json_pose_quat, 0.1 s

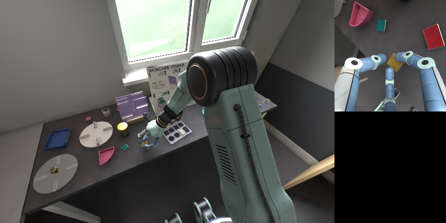R 453 130 57, 7 63 -77, -5 -77 -64, 23, tips 0 -17 145, 18 9 146, -19 10 146. Base. Camera 54 176 669, 64 -29 -71, -41 -91 0
{"arm": {"position": [0.453, 0.130, 0.057], "rotation": [0.339, -0.940, 0.034, -0.024], "gripper": 0.023, "thumb": [0.000, -0.017, 0.145], "index": [0.018, 0.009, 0.146], "middle": [-0.019, 0.010, 0.146]}, "base": [0.000, 0.000, 0.000]}

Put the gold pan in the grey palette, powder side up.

{"arm": {"position": [0.462, 0.106, 0.057], "rotation": [0.327, -0.929, 0.156, -0.071], "gripper": 0.008, "index": [0.015, 0.008, 0.145], "middle": [-0.016, 0.009, 0.145]}}
